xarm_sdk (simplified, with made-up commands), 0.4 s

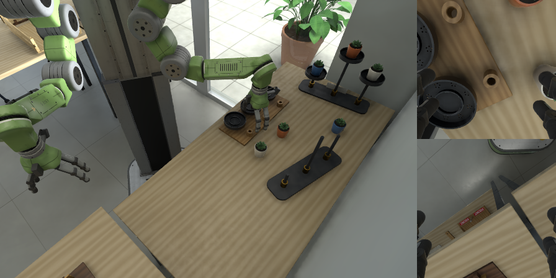R 386 -247 241, 0 0 -100, 0 100 0, 126, tips 18 -74 147, 18 74 147, -18 74 147, -18 -74 147. L 183 455 107, 1 0 -100, 100 8 1, 111, tips 18 64 146, 18 -63 146, -18 -63 146, -18 63 146. Base. Camera 879 108 930, -60 13 -79, 23 97 -2
right.set_servo_cartesian([386.4, -246.6, 240.9, -180.0, -0.1, 180.0])
right.set_gripper_position(850)
right.move_thumb(18.4, -73.8, 146.7)
right.move_index(18.4, 73.6, 146.7)
right.move_middle(-18.4, 73.6, 146.7)
right.move_ring(-18.4, -73.6, 146.7)
left.set_servo_cartesian([182.9, 454.5, 106.5, 179.5, 0.0, 94.6])
left.set_gripper_position(745)
left.move_thumb(18.4, 63.6, 146.2)
left.move_index(18.4, -62.9, 146.4)
left.move_middle(-18.4, -62.9, 146.4)
left.move_ring(-18.4, 63.4, 146.3)
base.move(0.0, 0.0, 0.0)

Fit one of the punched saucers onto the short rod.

right.set_servo_cartesian([386.3, -247.3, 240.7, -180.0, -0.1, 180.0])
left.set_servo_cartesian([129.5, 399.9, 94.1, 180.0, 0.0, 94.7])
left.set_gripper_position(747)
left.move_thumb(18.4, 63.9, 146.3)
left.move_index(18.4, -63.3, 146.4)
left.move_middle(-18.4, -63.2, 146.3)
left.move_ring(-18.4, 63.4, 146.2)
